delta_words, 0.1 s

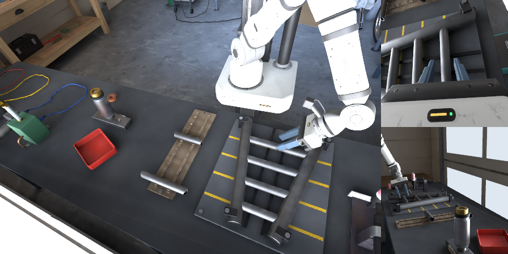R 224 636 431, -67 72 18, 42 17 89, 41. Camera 696, -10 76 64, 99 13 0

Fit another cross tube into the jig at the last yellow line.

R right 18 up 32 near 3 tipaway 2 ccw 3 tipleft 1
